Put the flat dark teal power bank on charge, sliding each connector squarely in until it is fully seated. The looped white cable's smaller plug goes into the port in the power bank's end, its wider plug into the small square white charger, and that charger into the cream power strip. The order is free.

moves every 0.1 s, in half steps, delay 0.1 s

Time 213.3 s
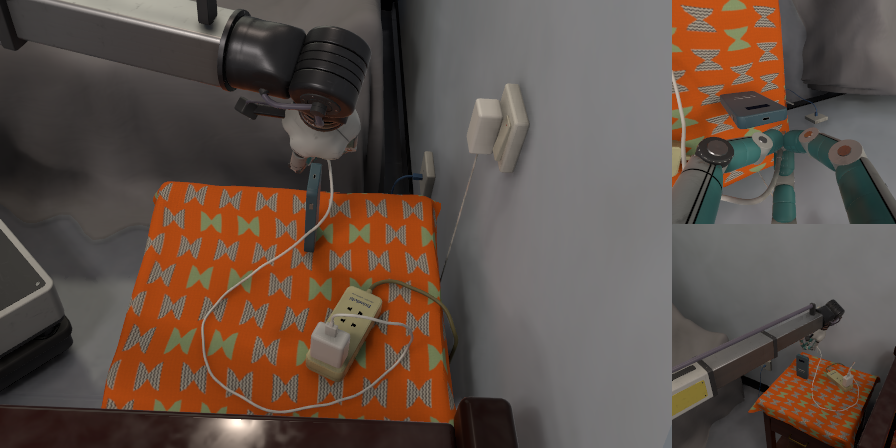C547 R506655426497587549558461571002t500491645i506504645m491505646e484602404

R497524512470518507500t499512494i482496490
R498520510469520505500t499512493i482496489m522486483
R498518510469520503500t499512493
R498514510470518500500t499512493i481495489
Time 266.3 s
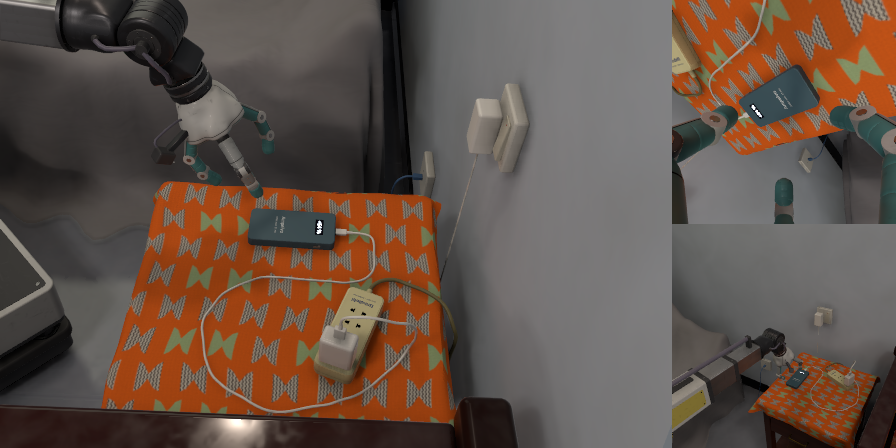C547 R480674434542591497465520591086t500449647i544526646m456526647e430618440

done
